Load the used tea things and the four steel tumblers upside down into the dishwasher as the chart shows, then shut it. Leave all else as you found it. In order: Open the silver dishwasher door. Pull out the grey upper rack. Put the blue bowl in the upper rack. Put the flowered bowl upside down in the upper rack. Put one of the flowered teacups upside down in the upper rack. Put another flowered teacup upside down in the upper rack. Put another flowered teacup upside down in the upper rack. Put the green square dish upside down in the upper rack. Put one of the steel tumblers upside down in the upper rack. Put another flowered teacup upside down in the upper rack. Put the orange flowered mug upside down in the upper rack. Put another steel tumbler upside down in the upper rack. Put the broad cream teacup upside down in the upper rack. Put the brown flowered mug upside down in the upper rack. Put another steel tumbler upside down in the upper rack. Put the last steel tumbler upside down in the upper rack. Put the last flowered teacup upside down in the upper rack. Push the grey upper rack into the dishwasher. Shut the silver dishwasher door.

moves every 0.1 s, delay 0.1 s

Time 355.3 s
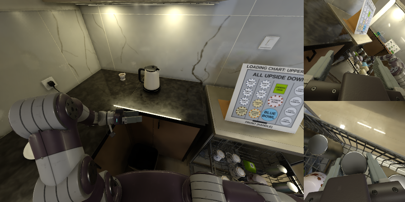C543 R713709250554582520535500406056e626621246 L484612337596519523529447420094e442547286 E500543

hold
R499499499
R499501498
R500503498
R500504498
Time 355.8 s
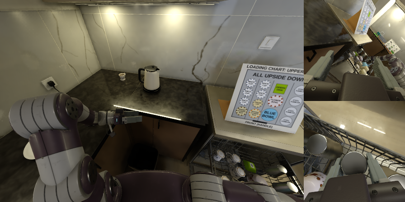C543 R713710250553582520535500406056e626622246 L484612338596519523529447420094e442547286 E500543

R500503499
R499504500
R499504500
R499504500
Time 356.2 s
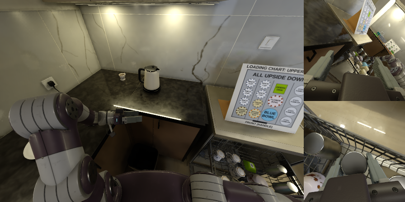C543 R714712250553582520535500406056e626625246 L484612338596519523529447420094e442547286 E500543

R499505500
R499499500
hold
hold
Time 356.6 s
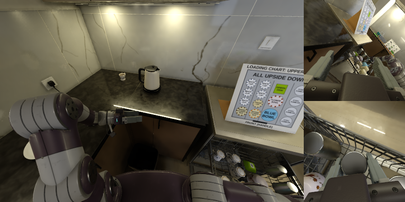C543 R714712250554582520535500406056e626626246 L485612338596519523529447420094e443547286 E500543

hold
hold
hold
R499499500500500500512
hold
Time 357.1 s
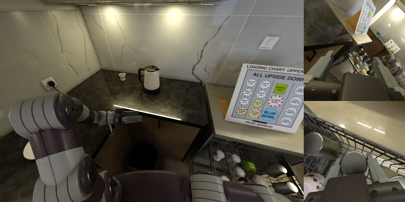C543 R714712250554582520535500406055e626626246 L484612338596519523529447420094e442547286 E500543

hold
hold
R499498500
R496494499
R492488497
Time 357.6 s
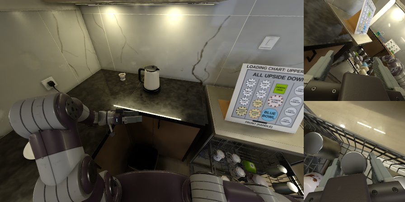C543 R714712250554582520535500406067e626626246 L484612338596519523529447420094e442547286 E500543

R489480496
R486475496
R486472495
R486472495
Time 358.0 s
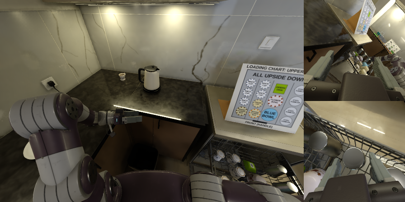C543 R710706248554582520535500406067e626614245 L484612338596519523529447420094e442547286 E500543

R490481497
hold
hold
hold
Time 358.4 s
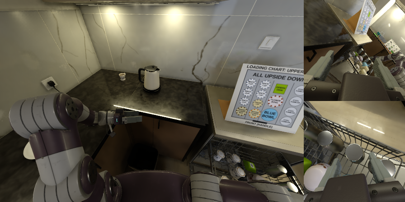C543 R706698247554582520535500406067e624605244 L484612338596519523529447420094e443547286 E500543

R493481509501497501500
R484465519503493502500
R473458530505488504500
R464462539506485505500
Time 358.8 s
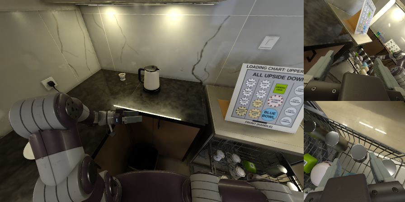C543 R703691250552582524539502408067e622597245 L484612338596519523529447420094e442547286 E500543

R459463543506483505500
R456465544507483506500
R454465543507483506500
R452466543507483505500
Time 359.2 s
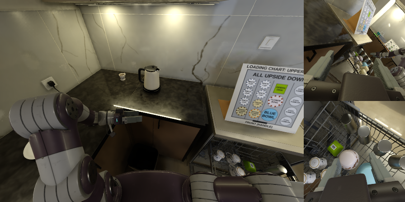C543 R688676267539583540558512419067e616580249 L484612338596519523529447420094e443547286 E500543

R452468543506483505500
R452469543506483505500
R451471543506484504500
R450471543506484504500
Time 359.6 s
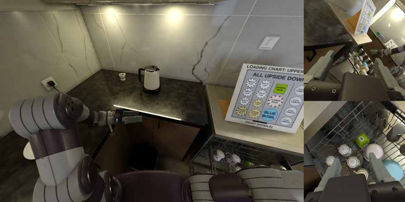C543 R668663284523581554574522436067e607567255 L485612337596519523529447420094e443547286 E500543

R449472542506484504500
R449472541506483504500
R449473541506483504500
R448474542506484505500
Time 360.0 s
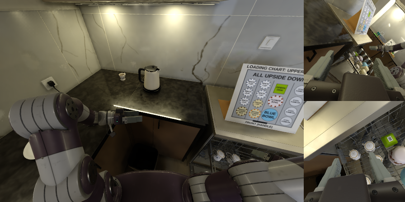C543 R648652302507577563584529455067e597557261 L485612337596519523529447420094e443547286 E500543

R446475541506484505500
R446475540506484504500
R446475539506484503500
R445475537506483504500
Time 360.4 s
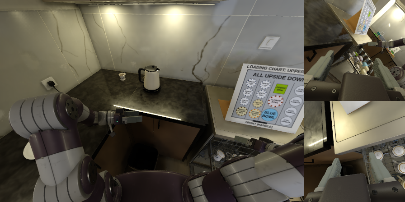C543 R626642319488572568590536477067e587550267 L485612337596519523529447420094e443547286 E500543

R444476535506483504500
R444476534506483504500
R442475532506483504500
R442475529506482504500
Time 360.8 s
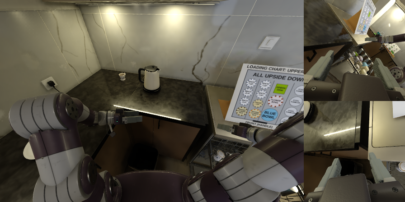C543 R603632334469566568591541501067e577546272 L485612337596519523529447420094e443547285 E500543

R440474526506482504500
R439473523506481504500
R438473519507481504500
R438473515507480504500
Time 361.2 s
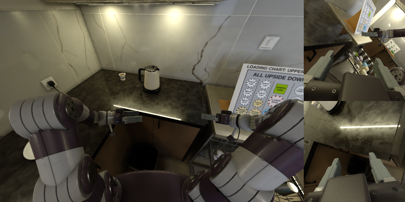C543 R579622346449560562585544527067e568543275 L485612337596519523529447420094e443547285 E500543

R437471509508479504500
R436469503508479504500
R437468496508478504500
R439468490508478505500
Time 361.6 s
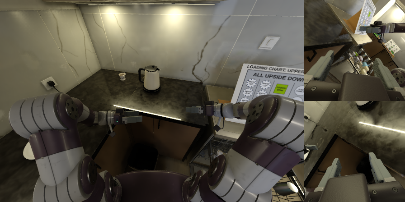C543 R552611350431551550572544554067e561541275 L485612337596519523529447420094e443547285 E500543

R446470485507480504500
R455474482506483504500
R473483487504489503500
R491493494502495502500
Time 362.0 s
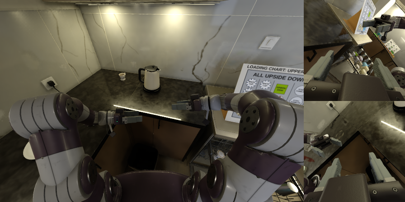C543 R532600346418545535554541574067e554539271 L485612337596519523529447420094e443547285 E500543

hold
hold
hold
R499499499
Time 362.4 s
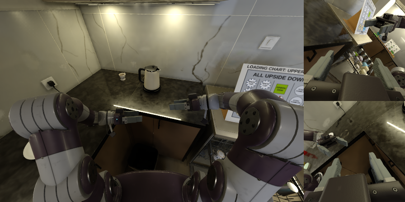C543 R527597344415542531548540578067e554539271 L485612337596519523529447420094e443547285 E500543

B500501503
B498502510
B496505522
B494507534
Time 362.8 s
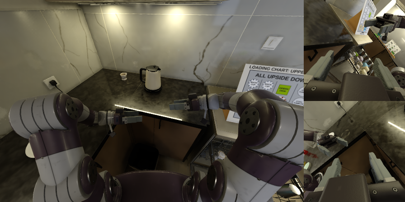C543 R527597344414542530547540578067e554539271 L485612337596519523529447420094e443547286 E500543

B492510545
B489512554
B487514563
B486515570
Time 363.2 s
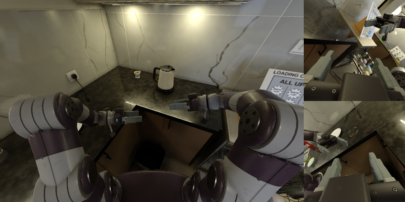C543 R527597344414542530547540579067e555539270 L485612337596519523529447420094e445547287 E500543

B486516576
B485516579
B484517581
B484517580
